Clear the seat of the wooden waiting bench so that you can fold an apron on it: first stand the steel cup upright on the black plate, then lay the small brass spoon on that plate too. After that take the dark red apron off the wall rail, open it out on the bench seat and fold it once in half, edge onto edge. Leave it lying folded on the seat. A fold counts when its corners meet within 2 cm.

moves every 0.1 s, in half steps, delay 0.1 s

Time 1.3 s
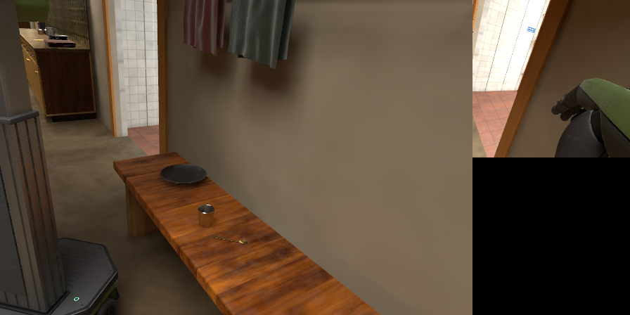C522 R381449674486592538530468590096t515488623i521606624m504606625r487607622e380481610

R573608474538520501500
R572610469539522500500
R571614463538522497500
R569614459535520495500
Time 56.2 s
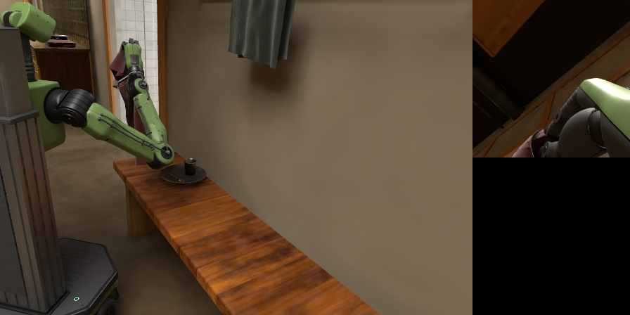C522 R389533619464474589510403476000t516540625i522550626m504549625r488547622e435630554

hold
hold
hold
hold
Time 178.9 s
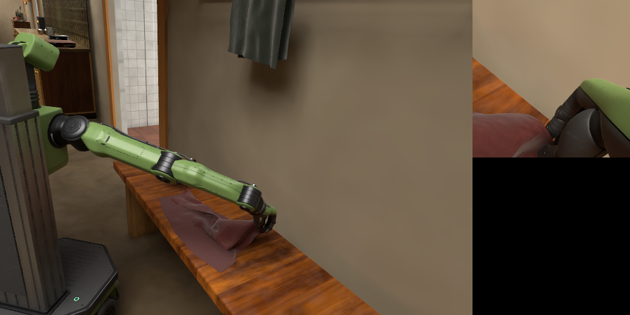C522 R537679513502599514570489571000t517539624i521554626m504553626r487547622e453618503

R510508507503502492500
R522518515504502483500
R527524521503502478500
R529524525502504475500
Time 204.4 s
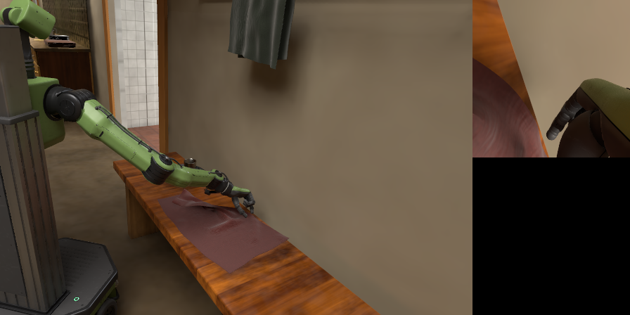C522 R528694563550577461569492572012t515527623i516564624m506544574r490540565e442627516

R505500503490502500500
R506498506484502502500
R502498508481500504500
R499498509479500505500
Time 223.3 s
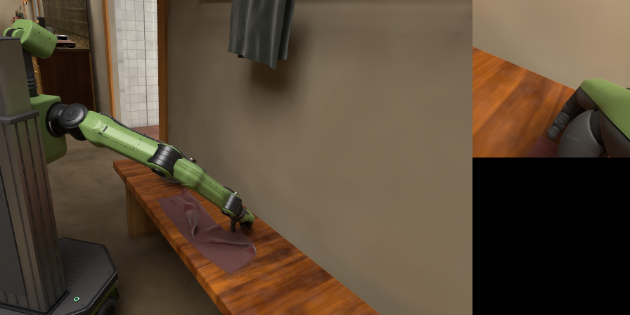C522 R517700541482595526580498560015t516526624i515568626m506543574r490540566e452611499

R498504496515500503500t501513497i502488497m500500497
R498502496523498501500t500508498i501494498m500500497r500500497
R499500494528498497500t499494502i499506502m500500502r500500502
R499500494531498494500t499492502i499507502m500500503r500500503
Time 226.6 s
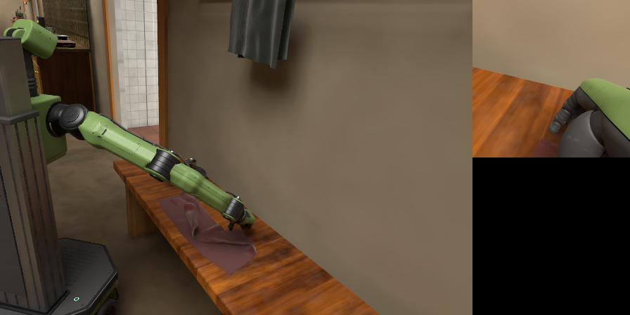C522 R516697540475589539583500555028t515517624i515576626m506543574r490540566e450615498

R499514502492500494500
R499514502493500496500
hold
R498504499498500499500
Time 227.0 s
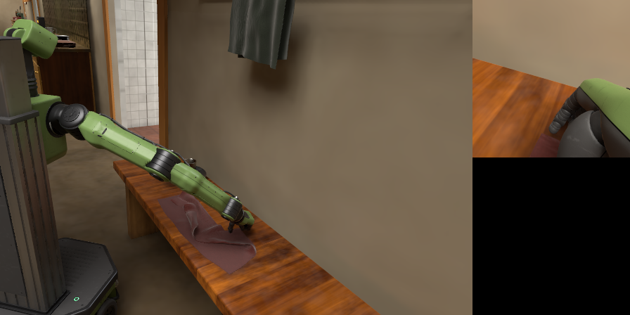C522 R516700540478592534583500555029t515516624i515576626m506543574r490540566e450615498

hold
hold
Rt499505500i500495500
hold
Ri500494500
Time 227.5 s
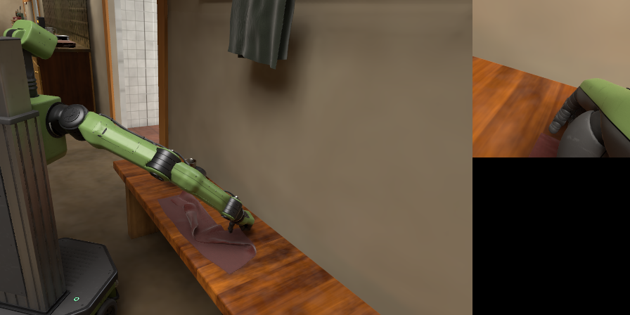C522 R516700540478592533583500556028t516516624i515576626m506543574r490540566e451614498

Rt499505500i500494500
Rt499505500
Rt499505500
Rt499506500
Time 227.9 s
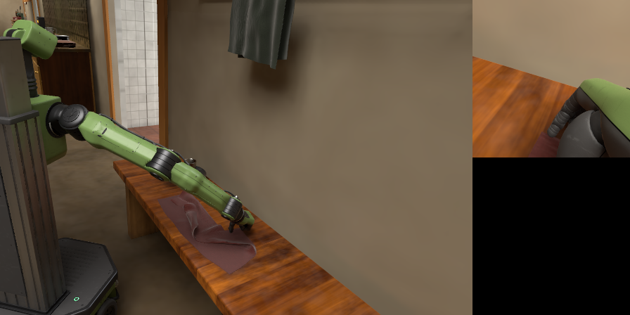C522 R516700540478592533583500556022t516520625i515570626m506543574r490540566e451614498

Rt499505499i500495499
Rt499510498i501490498m500500499r500500498
Rt500515496i502485496m500500497r500500497
R499504502t499514497m500500497r500500497
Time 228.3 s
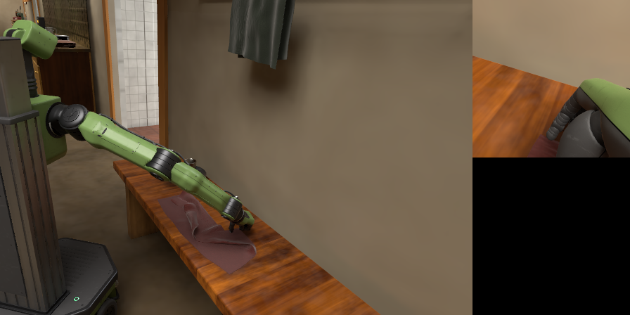C522 R516700540478592533583500556015t517523624i516564625m506543574r490540565e451614498

Rt500510498i501492498m500500497r500500497
Rt499506499i500496499m500500497r500500497
Rt500501500i500499500m500500497r500500497
Rt500503500i500497500m500500497r500500497
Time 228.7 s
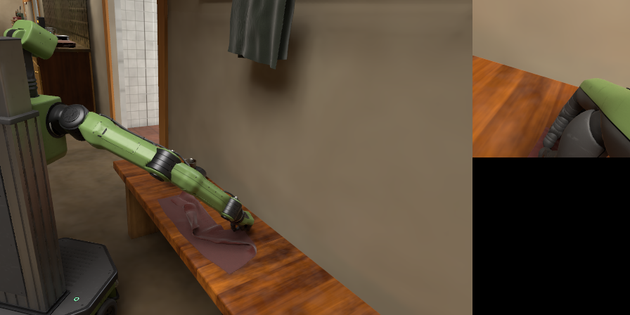C522 R516700540478592533583500555000t516537622i517552622m506543569r490540561e450615498

Rt500504499i501496499m500500497r500501497
Rt500505499i501495499m500500497
Rt500506499i501495499m500500497r500501498
Rm500501498r500501498
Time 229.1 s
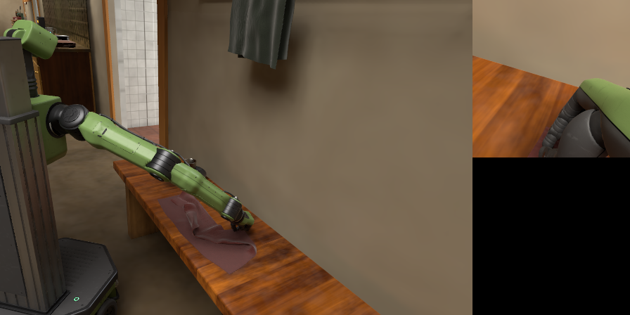C522 R516700540478592533583500555000t517538622i518550622m506543566r490541558e450615498

Rt499499502i499504503m500500510r500499509
Rt499500502i499503503
Ri499501502
Rt499502501i500498500
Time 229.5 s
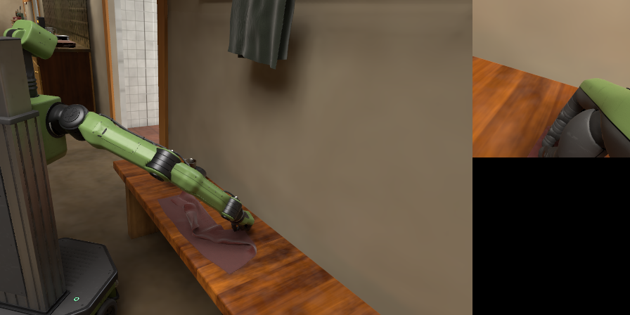C522 R516700540478592533583500555000t516539624i517552625m506543573r490540565e450615498

Rt499504500i500496499
Rt499505500
Rt499506500
Rt499507500i501496499
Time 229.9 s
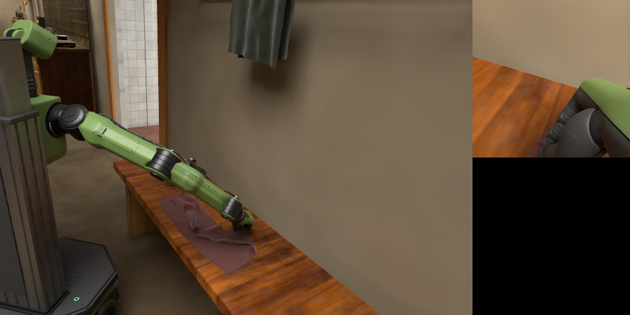C522 R516700540478592533583500555000t516540625i517551626m506543575r490540566e450614498

Rt499507499i501498500
Rt499509496i501492497m500500499r500500499
Rt500517494i502485494m500500497r500500497
Rt500521493i503482493
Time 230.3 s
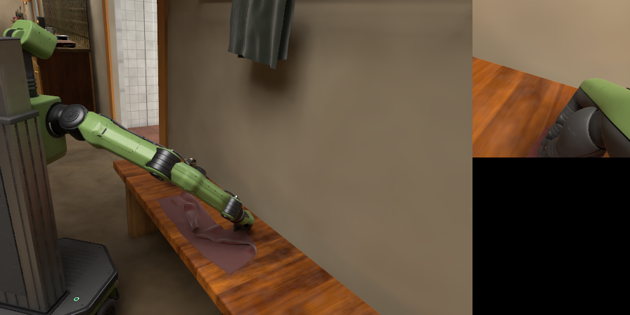C522 R516699540478592533583500555000t516541626i517551626m506543574r490540566e451614498

Ri503483493m500500497r500500497
Rm500500497r500500497
Rt500522493m500500497r500500497
Rm500500497r500500497
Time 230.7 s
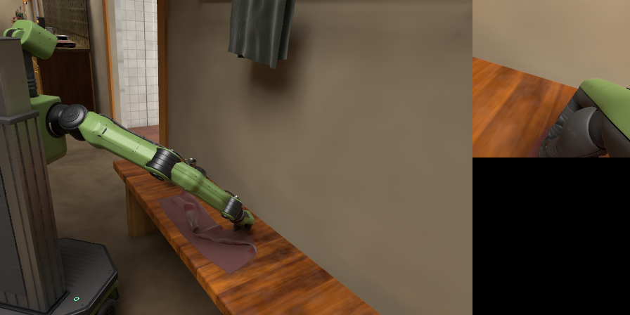C522 R517699540478592533583500555000t516541626i518550625m506544570r490540561e451614498

Rm500500497r500501497
Rt501522492m500500497r500501497
Rm500500497
Rm500500497r500501498
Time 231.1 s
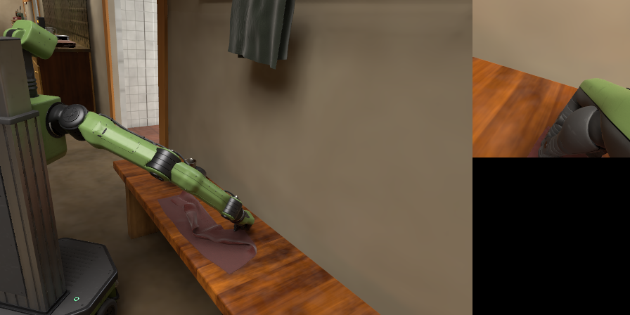C522 R517700540478592533583500555000t516541626i518550625m506544567r490541558e451614498

Rm500500497
Rm500501498r500501499
hold
hold
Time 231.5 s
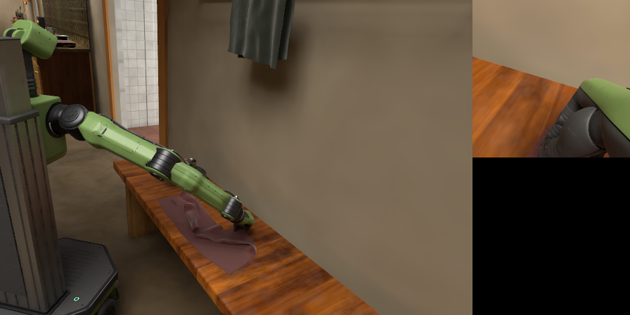C522 R516700540478592533583500555000t516541626i518550625m506544563r490542556e451614498

hold
hold
hold
hold
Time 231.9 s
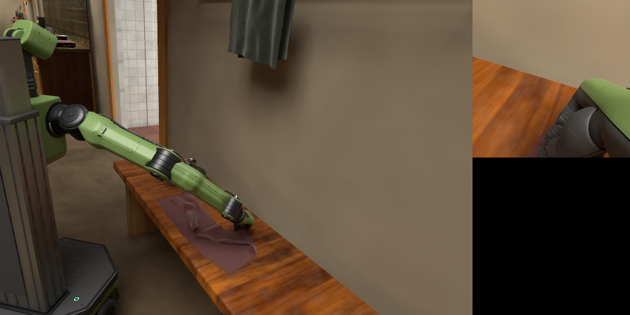C522 R516700540478592533583500555000t516541626i518550625m506545563r490543556e451614498

hold
hold
hold
hold
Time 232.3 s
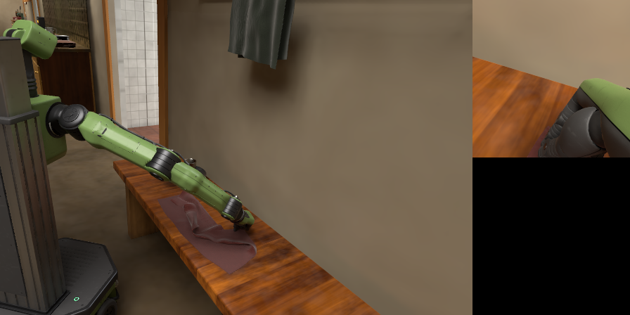C522 R516700540478592533583500555000t516541626i518550625m506545563r490543556e451614498

hold
hold
hold
hold
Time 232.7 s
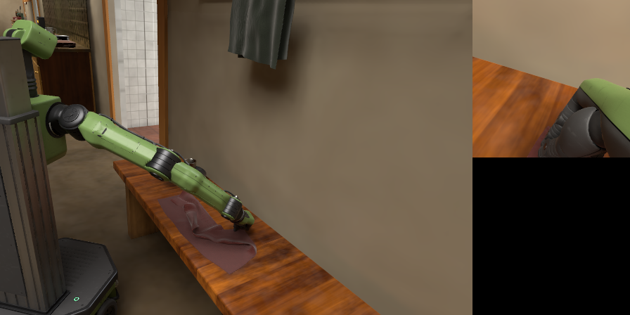C522 R516700540478592533583500555000t516541626i518550625m506545563r490543556e451614498

hold
hold
hold
hold
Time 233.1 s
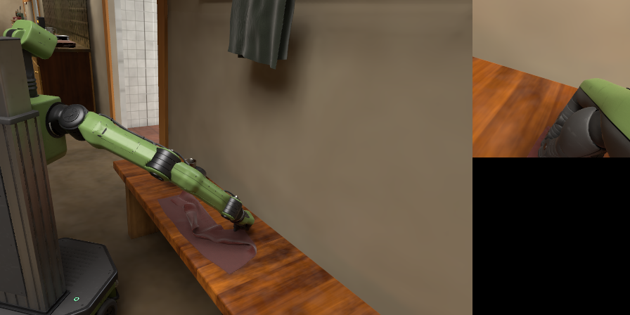C522 R516700540478592533583500555000t516541626i518550625m506545563r490543556e451614498

hold
hold
hold
hold
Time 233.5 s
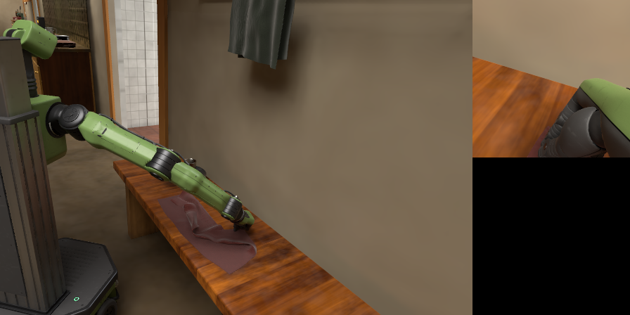C522 R516700540478592533583500555000t516541626i518550625m506545563r490543556e451614498

hold
hold
hold
hold
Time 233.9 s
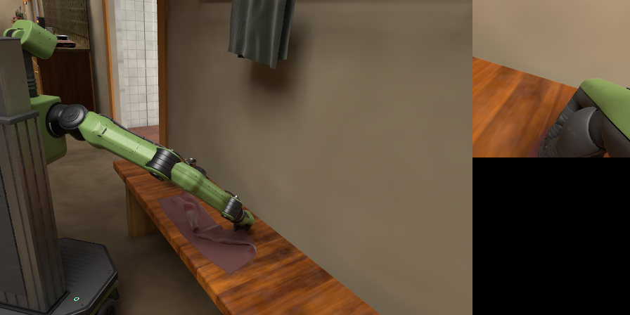C522 R516700540478592533583500555000t516541626i518550625m506545563r490543556e451614498

hold
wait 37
R500492500503496502500
R503480499505494503500t500521493
R509482501497498501500t500511496i500493497m500499502r500500502
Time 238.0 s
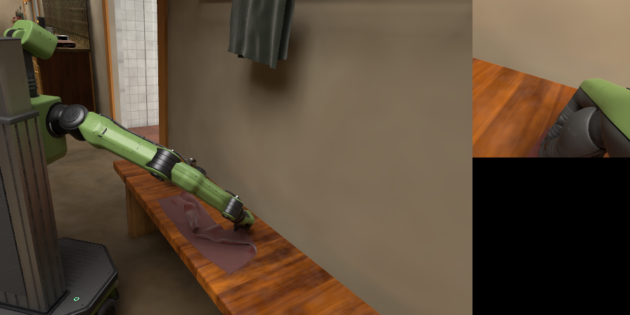C522 R517698540476591534582500557000t515541626i518550625m506545563r490543556e451614499

R511492502488506497500t500491499i498512501m500499506r500498506
R511500505483508496500t500480499i498524500m500497509r500497507
R511502505486508495500t500478499i498523500m500499506r500498507
R507502504492504497500t500483499i499516499r500500505
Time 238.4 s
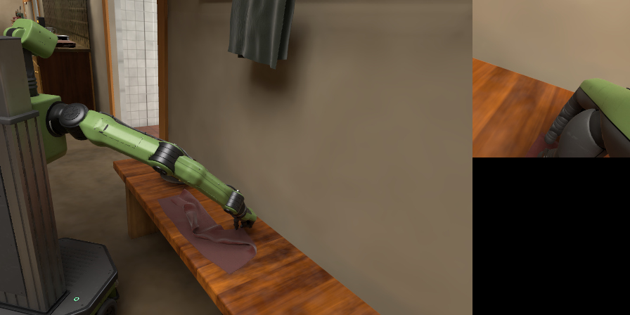C522 R519697541480594527584503554010t515529625i516566626m506543570r490540562e452610500

Rm500500502
Ri500502500m500501503
hold
hold
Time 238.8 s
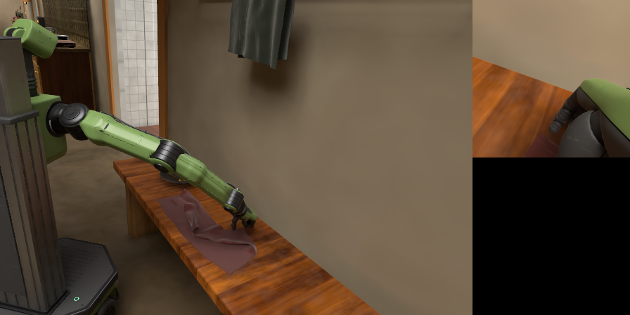C522 R520697541481595525585503553027t515517624i515576625m506543573r490540566e453608501

hold
R500508500503506502500
R497514501508512503500
R497514501501510498500
R499510502492502494500
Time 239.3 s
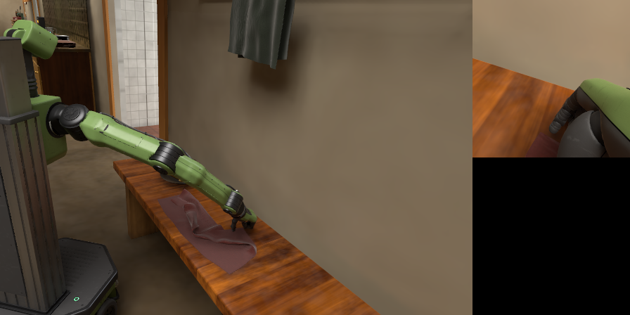C522 R519699541481594528587503549028t515517624i515577625m506544574r490541566e452610500

R499506502491500496500
R498506499496500499500
hold
hold
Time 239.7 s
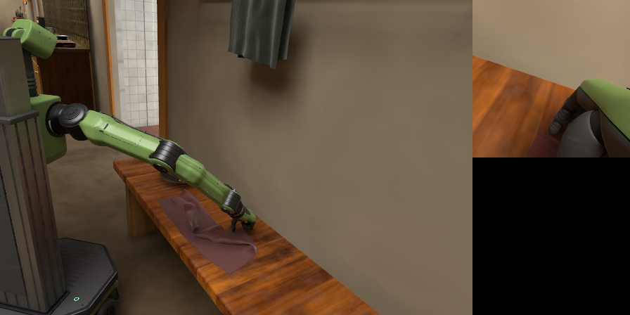C522 R520700541484596525588502548027t515517624i515575625m506544574r490541566e453609501

Rt500505500i500497500
Rt500506500i500496500
hold
R496504499t500504500i500496500
Rt500504500
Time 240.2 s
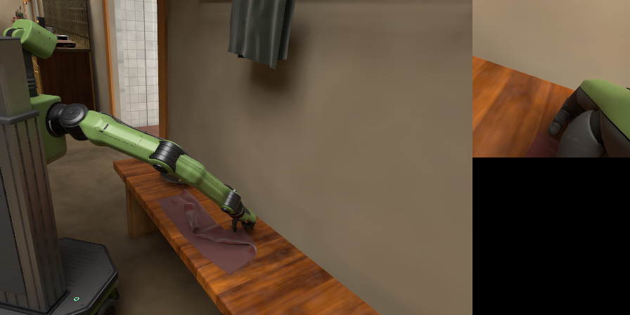C522 R520700541485596525588502548022t515522624i516574625m506544574r490541566e453609501

Ri500495500
Rt500501500i500498500
Rt500505499i500492499m500500499r500500499
Rt501510497i501487497m500500497r500500497
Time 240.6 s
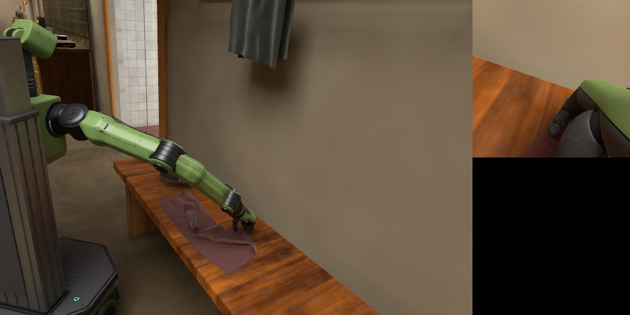C522 R520700541485596525588502548018t515526624i515574626m506544574r490541566e453609501

Rt501513497i502484497
Rm500500497r500500497
Rt500507499i500493499m500500497r500500497
Rt500507498i500493498m500500497r500500497
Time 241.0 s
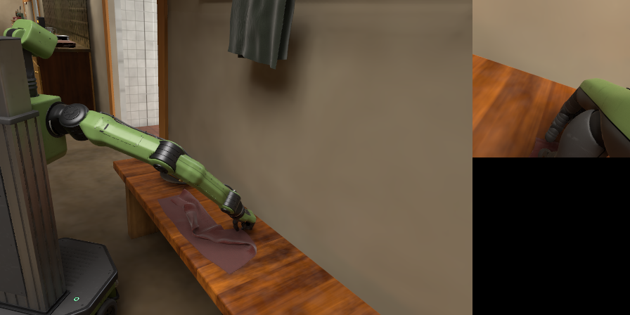C522 R519700541484596524588503548001t516536622i517561624m506544570r490541563e453609501

Rt500504499i500495499m500500497r500500497
Rt499501500i500499500m500500497r500501497
R500500500t499497502i499503502m500500497r500501497
Rt500499501i500501501m500500497
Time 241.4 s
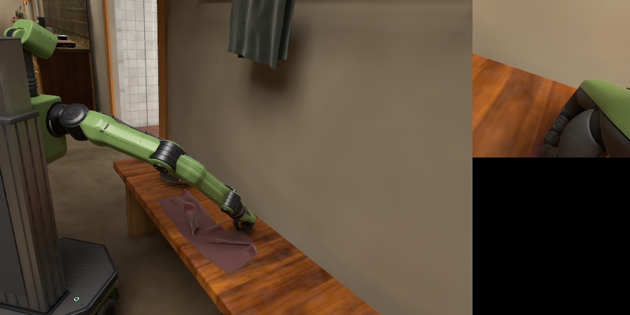C522 R519700541484596524588503548000t516540621i517557623m507544566r490541559e453609501

Rt499497502i499503502m500500508r500499508
Rt499499502i499502502
Ri499501502
Rt500501501i500499501
